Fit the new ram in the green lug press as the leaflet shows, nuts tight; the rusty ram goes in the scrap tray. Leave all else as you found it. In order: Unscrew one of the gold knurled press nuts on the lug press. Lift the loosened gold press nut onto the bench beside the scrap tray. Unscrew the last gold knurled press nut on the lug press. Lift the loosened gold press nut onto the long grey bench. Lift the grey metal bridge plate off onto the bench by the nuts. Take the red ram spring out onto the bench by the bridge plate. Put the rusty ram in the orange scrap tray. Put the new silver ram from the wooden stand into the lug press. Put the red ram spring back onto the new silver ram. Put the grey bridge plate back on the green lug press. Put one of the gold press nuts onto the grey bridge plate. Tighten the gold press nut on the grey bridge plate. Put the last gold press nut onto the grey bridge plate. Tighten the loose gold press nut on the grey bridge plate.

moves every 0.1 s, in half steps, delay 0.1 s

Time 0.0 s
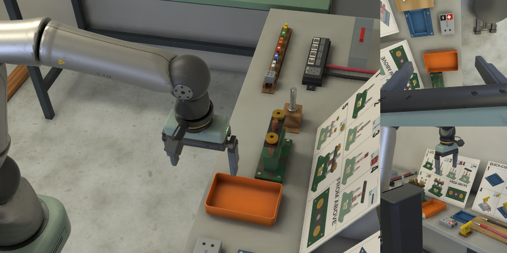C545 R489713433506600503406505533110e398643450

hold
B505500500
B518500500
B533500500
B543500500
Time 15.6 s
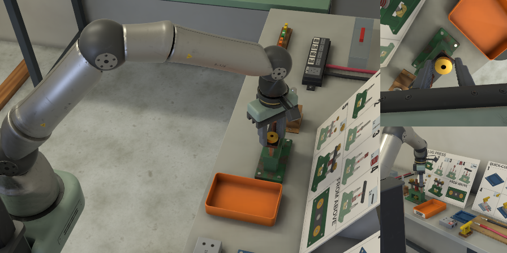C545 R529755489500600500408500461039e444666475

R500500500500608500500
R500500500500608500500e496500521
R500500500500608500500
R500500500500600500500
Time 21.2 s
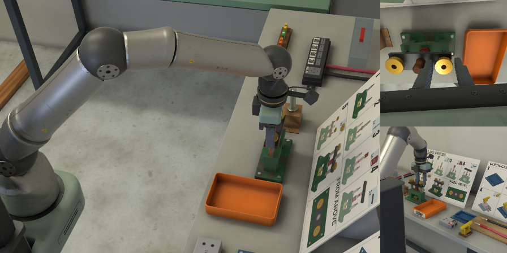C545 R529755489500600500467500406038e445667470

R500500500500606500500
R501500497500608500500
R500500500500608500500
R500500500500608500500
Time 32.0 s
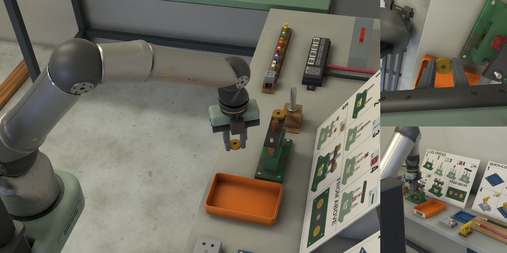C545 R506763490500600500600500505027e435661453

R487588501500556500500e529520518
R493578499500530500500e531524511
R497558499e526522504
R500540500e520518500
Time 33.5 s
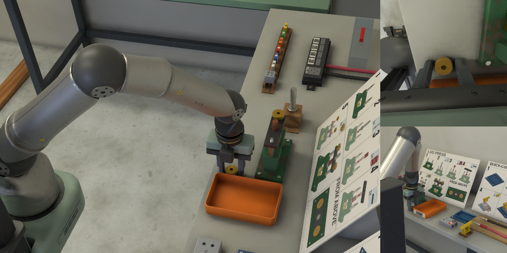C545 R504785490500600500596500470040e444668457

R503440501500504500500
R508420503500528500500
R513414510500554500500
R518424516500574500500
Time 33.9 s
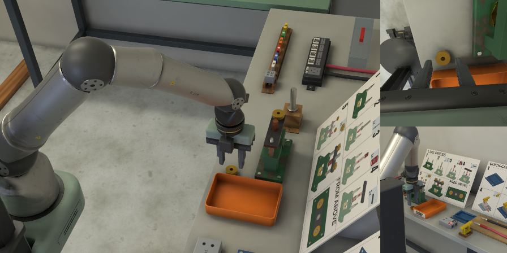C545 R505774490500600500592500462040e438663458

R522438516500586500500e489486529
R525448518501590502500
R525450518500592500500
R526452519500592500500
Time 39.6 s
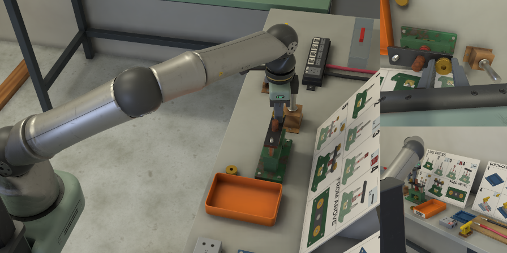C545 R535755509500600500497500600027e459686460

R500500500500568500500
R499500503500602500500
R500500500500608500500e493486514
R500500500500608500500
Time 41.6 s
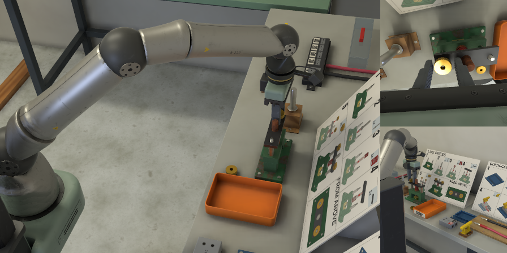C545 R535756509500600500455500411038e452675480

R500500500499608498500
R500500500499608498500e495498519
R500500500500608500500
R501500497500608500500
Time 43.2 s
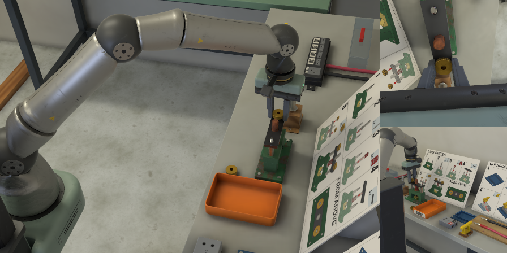C545 R535755509500600500404500527027e450674489

R500500500500392500500
R500500500500392500500
R498500501500392500500
R498500501501394502500
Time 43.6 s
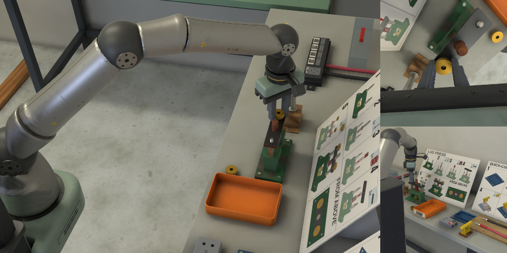C545 R535755509500600500416500447027e451674484

R497500499501392502500e508506473
R497500499500392500500
R497500499500392500500
R497500499501392502500
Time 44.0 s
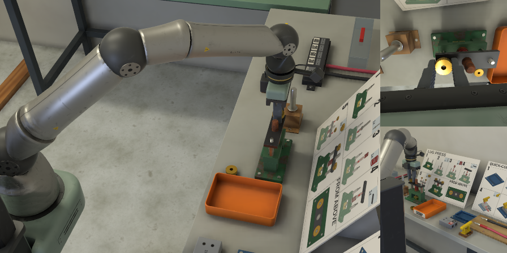C545 R535755509501600500482500402027e452675479

R497500499499392503500e510512474
R497500499498392501500
R497500499500392500500
R497500499500392500500
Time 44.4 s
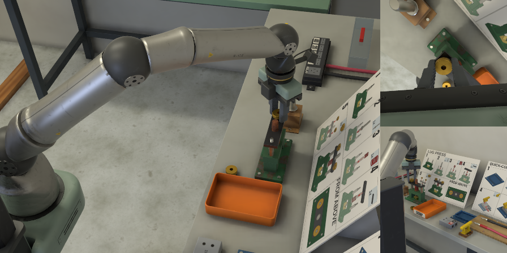C545 R535755509501600500562500421027e454677473

R499500498498394501500
R499500498498392501500e509516476
R499500498500392500500
R499500498500394500500
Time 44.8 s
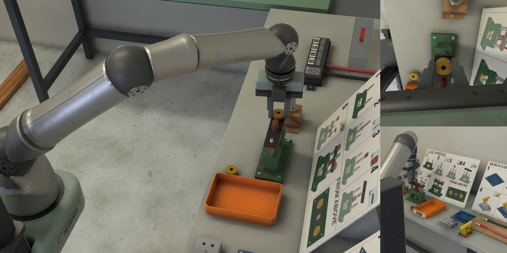C545 R535755509500600500600500493027e456679468

R499500498500392500500
R499500498498392501500e510518478
R499500498498392501500
R499500498501392502500
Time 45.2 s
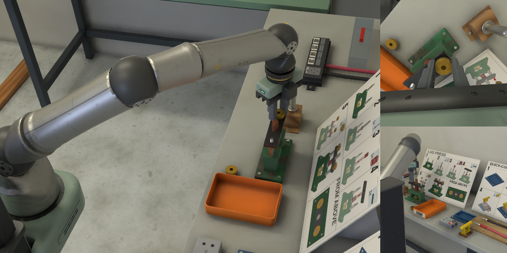C545 R535755509501600500572500569027e458683464

R499500498501394502500
R499500498500394500500
R499500498500408500511e509520485
R499500498500484500500
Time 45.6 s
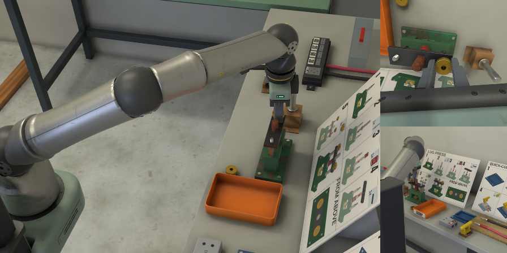C545 R535755509500600500498500600027e459686460

R500500500500566500500
R500500504500602500500
R501500502500608500500
R500500500500608500500e494486516
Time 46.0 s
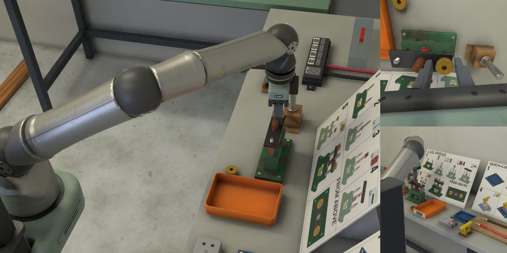C545 R535755509500600500525500597038e459685461

R500500500500608500500
R500500500500608500500
R500498500500608500500
R500498500500608500500e495488518
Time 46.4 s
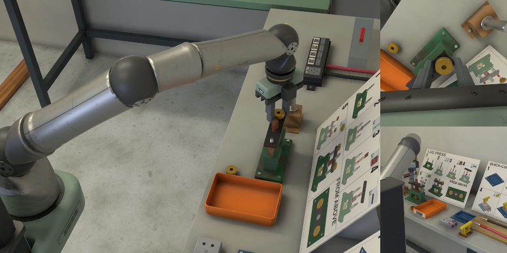C545 R535755509500600500589500546038e457681466

R500500500500608500500
R500500500500608500500
R500500500500608500500
R500500500500606500500
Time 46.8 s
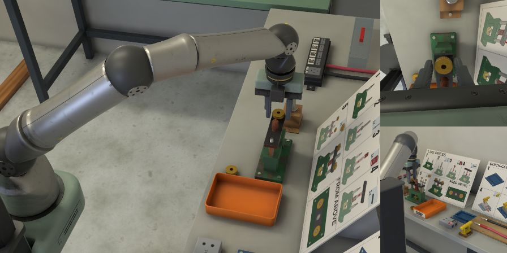C545 R535755509500600500593500464038e455678470

R500500500500608500500e495492518
R500500500500608500500
R500500500500608500500
R498500501500608500500
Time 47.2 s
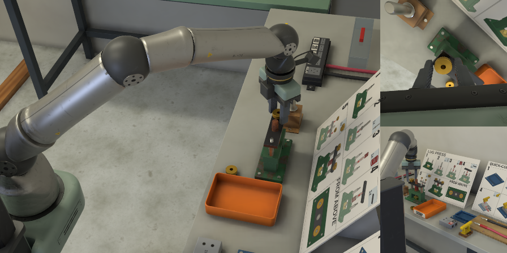C545 R535755509500600500536500407038e454676475

R500500500500606500500
R502500499500606500500e497496519
R500500500500608500500
R500500500500608500500
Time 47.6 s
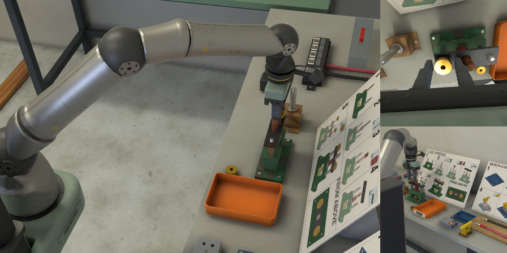C545 R535755509500600500456500410038e452675480

R499500503500608500500
R500500500500608500500
R499500498500608500500e495498518
R500500500500608500500
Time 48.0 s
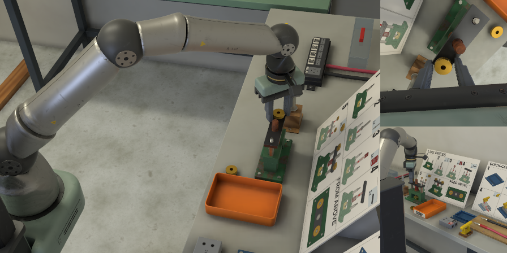C545 R535755509500600500404500473038e451674486

R500500500500606500500
R500500500499606498500
R500500500499600498500
R500500500500562500500
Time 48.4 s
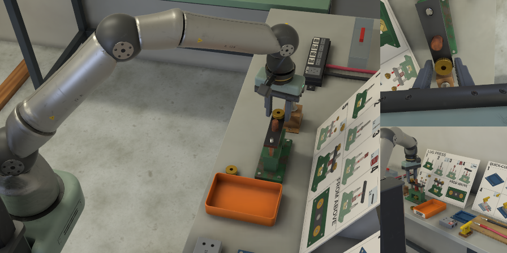C545 R535755509500600500415500553038e449673491

hold
R500500500500502500500
hold
R500500500500492500462
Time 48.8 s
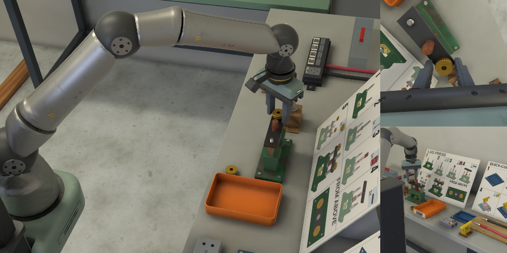C545 R535755509500600500433500574038e449674493

R500500500500454500500e505500482
R500500500500412500500
R500500500500394500500
R500500500500392500500
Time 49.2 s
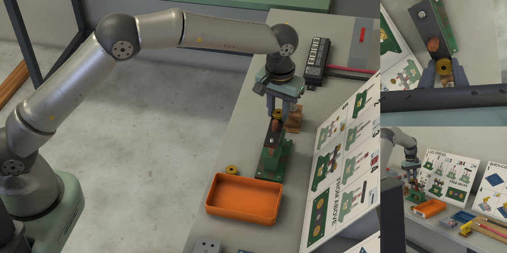C545 R535755509500600500411500546027e449673490

R500500500500392500500
R500500500500392500500e508504473
R498500501500392500500
R498500501500394500500
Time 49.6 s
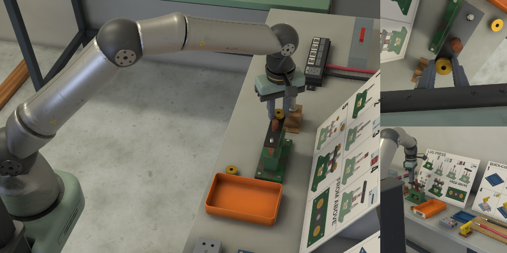C545 R535755509500600500406500465027e451674485

R498500501500392500500
R498500501498392501500
R497500499498392501500e508506473
R497500499500392500500
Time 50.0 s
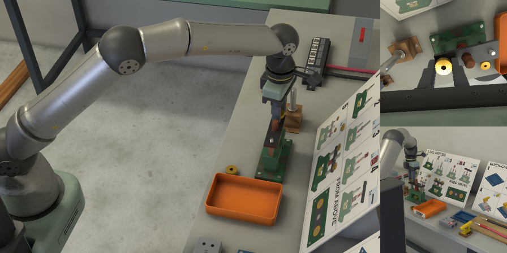C545 R535755509500600500463500407027e452675480

R497500499501394502500
R497500499498392501500
R497500499498392501500
R497500499499392503500e509512475
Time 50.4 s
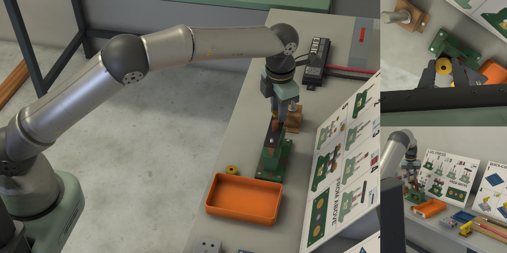C545 R535755509501600500544500410027e454676475

R497500497498392501500
R498500496500394500500
R498500496498392501500
R498500496498392501500e510516478
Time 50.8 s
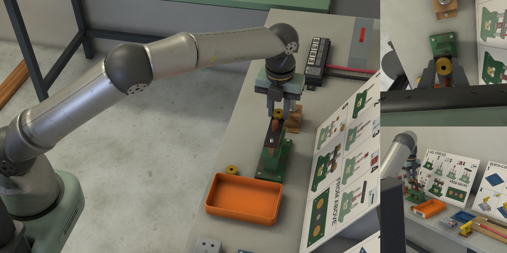C545 R535755509500600500596500472027e455679470

R498500496500394500500
R498500496500392500500
R499500498498392501500
R501500497498392501500
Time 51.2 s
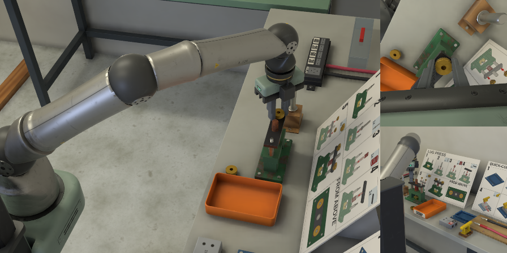C545 R535755509500600500585500552027e457682465

R501500497500392500500e510520478
R501500497500392500500
R501500497500392500500
R501500497500408500511
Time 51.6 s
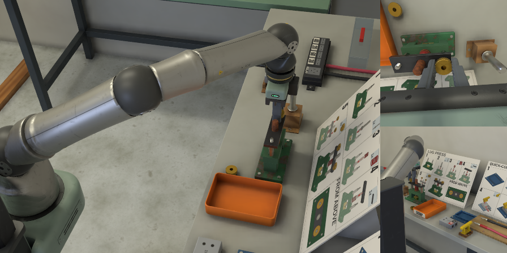C545 R535755509500600500518500598027e459685461

R502500499500486500500e503506497
R500500500500566500500
R499502503500602500500
R500500500500608500500
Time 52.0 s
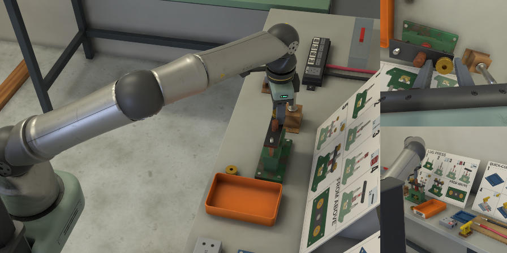C545 R535755509500600500505500600038e459686460

R500500500500608500500e492486517
R500500500500608500500
R498500501498608501500
R500498500498608501500
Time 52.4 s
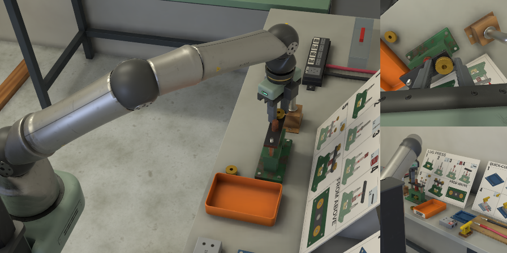C545 R535755509500600500577500563038e457682464

R500498500500608500500e494488516
R500500500500608500500
R500500500500606500500
R501500502499606498500
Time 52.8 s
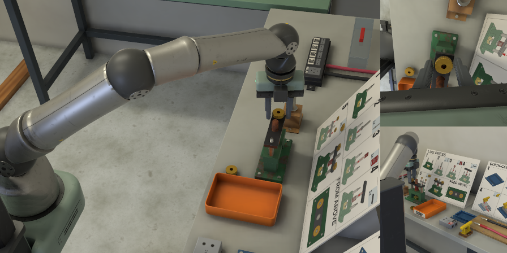C545 R535755509500600500599500485038e456679469

R500500500500608500500
R500500500500608500500e495492518
R500500500500608500500
R500500500500608500500
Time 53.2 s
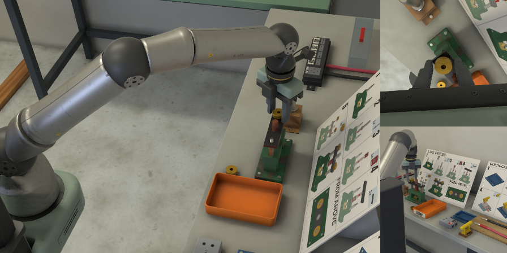C545 R535755509500600500555500417038e454677474

R500500500500608500500
R500500500500608500500
R500500500500606500500e495494518
R500500500500606500500
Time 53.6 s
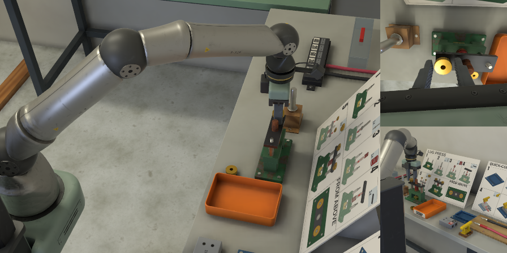C545 R535755509500600500475500403038e452675479

R499500498500608500500
R499500503499608498500
R500500500499608498500e493496520
R500500500500606500500
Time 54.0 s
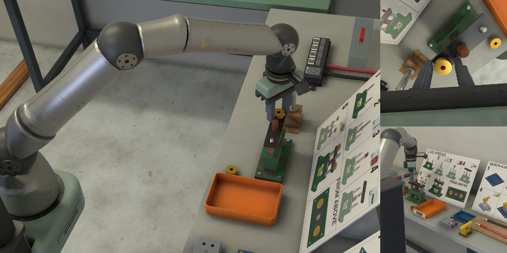C545 R535755509500600500411500454038e451674484

R501500497500608500500
R501500502500608500500
R500500500500606500500
R500500500500600500500e495500518
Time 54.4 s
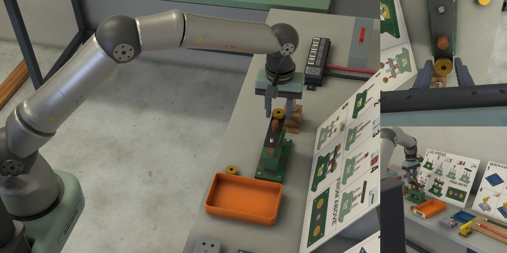C545 R535755509500600500406500535038e450674489

R500500500500562500500
R499500498500520500500
hold
hold
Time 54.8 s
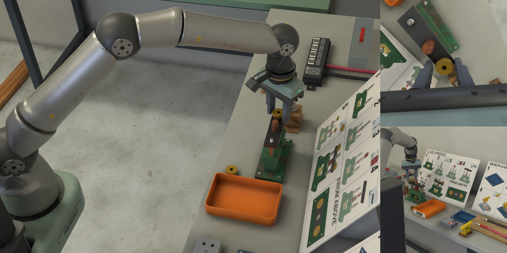C545 R535755509500600500433500574038e449674492

R500500500500452500462
R500500500500406500500
R500500500500394500500
R500500500500392500500e506500473
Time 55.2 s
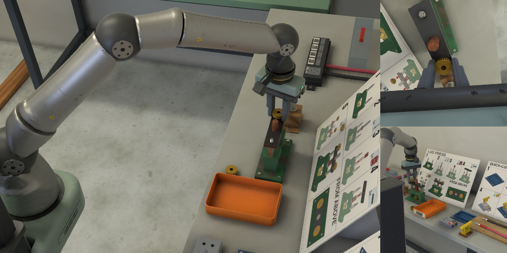C545 R535755509500600500411500546027e449674490

R500500500500392500500
R500500500500392500500
R498500501500392500500
R498500501500392500500e506504473
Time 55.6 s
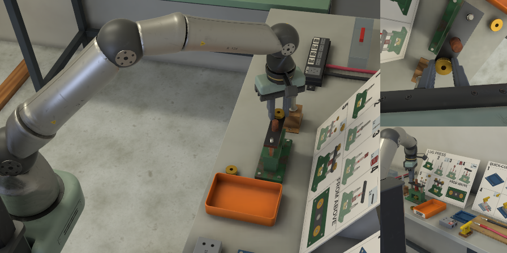C545 R535755509500600500406500465027e451674485

R498500501500392500500
R498500501500394500500
R497500499500394500500
R497500499500392500500
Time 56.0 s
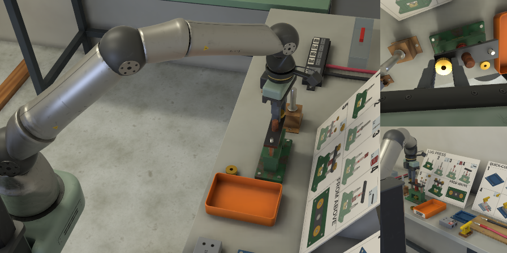C545 R535755509500600500462500407027e452675480

R497500499500392500500e510508472
R497500499500392500500
R497500499498392501500
R497500499498392501500
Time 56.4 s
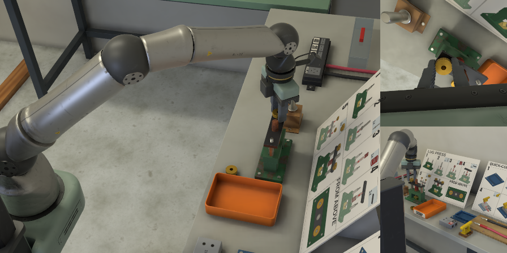C545 R535755509501600500543500410027e454676474

R497500497500392500500
R498500496498392501500e510514474
R498500496498392501500
R498500496500392500500
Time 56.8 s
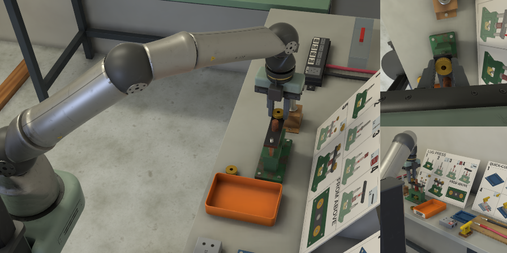C545 R535755509500600500596500472027e455679469

R498500496498394501500
R498500496498394501500
R499500498500392500500e510518478
R501500497500392500500
